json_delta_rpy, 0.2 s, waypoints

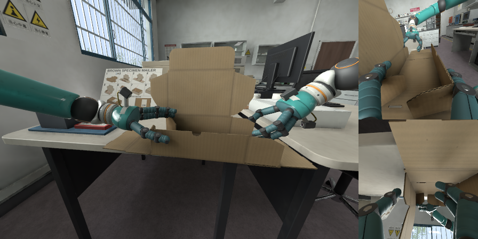R 548 -176 46, 8 76 -65, -100 4 -7, 69, tips 0 -44 145, 12 43 146, -12 42 146. L 494 81 68, 6 -99 -16, -98 -3 -19, 121, tips 0 67 148, 12 -64 150, -12 -77 145. Base. Head 7 18. Camera 183 11 185, 94 11 -31, 12 -99 0

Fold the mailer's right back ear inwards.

{"right": {"position": {"x": 2.8, "y": 1.4, "z": -2.0}, "rotation": {"roll": 0.0, "pitch": 0.1, "yaw": 0.0}, "thumb": {"thumb_x": 0.0, "thumb_y": -0.3, "thumb_z": 0.0}, "index": {"index_x": 0.0, "index_y": 0.2, "index_z": -0.2}, "middle": {"middle_x": 0.0, "middle_y": 0.4, "middle_z": 0.0}}, "left": {"position": {"x": 2.2, "y": 3.4, "z": -20.3}, "rotation": {"roll": 0.4, "pitch": 6.0, "yaw": 0.6}, "grip": 0.87, "thumb": {"thumb_x": 0.0, "thumb_y": 2.0, "thumb_z": 0.0}, "index": {"index_x": 0.0, "index_y": -5.0, "index_z": -1.0}, "middle": {"middle_x": 0.0, "middle_y": 7.0, "middle_z": 3.0}}, "base": {"forward": 0.1, "left": 0.0, "turn_left": 0.0}, "head": {"pan": 0.0, "tilt": -0.1}}
